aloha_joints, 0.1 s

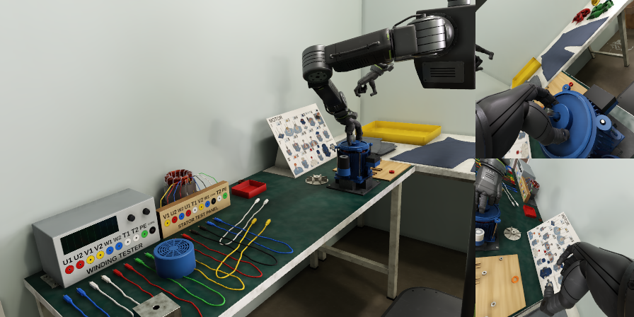R joints 57 73 -67 102 90 -48 -18, 508 -316 321, 0 1 -100, 75 66 0, 27, tips 13 12 91, 13 66 92, 5 36 62, -8 34 55, -17 33 50. L joints 81 24 -121 97 101 -24 -36, 406 -19 192, -1 0 -100, 10 100 0, 41, tips 13 -12 105, 20 -66 105, 5 -66 105, -9 -36 47, -19 -35 42. Torso joints 871. Base. Camera -338 1377 627, 68 -67 -29, -72 -69 -8
[1.419, 0.411, -2.108, 1.692, 1.763, -0.412, -0.626, 0.51, 0.013, -0.012, 0.105, 0.020, -0.066, 0.105, 0.005, -0.066, 0.105, -0.009, -0.036, 0.047, -0.019, -0.035, 0.042, 0.992, 1.282, -1.166, 1.786, 1.578, -0.830, -0.318, 0.34, 0.013, 0.012, 0.091, 0.013, 0.066, 0.092, 0.005, 0.036, 0.062, -0.008, 0.034, 0.055, -0.017, 0.033, 0.050, 0.871, 0.000, 0.000, 0.000]

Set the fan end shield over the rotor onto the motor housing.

[1.384, 0.402, -2.104, 1.658, 1.761, -0.405, -0.650, 0.32, 0.015, -0.039, 0.098, 0.019, -0.051, 0.102, 0.005, -0.051, 0.101, -0.009, -0.036, 0.047, -0.018, -0.035, 0.042, 0.992, 1.281, -1.166, 1.785, 1.578, -0.830, -0.318, 0.34, 0.013, 0.011, 0.091, 0.013, 0.066, 0.092, 0.005, 0.036, 0.062, -0.008, 0.034, 0.055, -0.017, 0.033, 0.050, 0.871, 0.000, 0.000, 0.000]
